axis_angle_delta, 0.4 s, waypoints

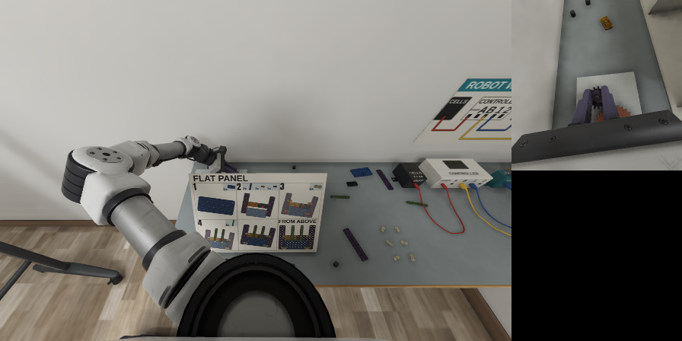R 775 101 64, 9 -67 -74, -99 -13 0, 17. Base. Camera 248 0 686, 65 0 -76, 0 -100 0

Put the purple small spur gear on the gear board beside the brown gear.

position: 0.0 0.0 -1.2; gripper: 0.0
base: 0.0 0.0 0.0
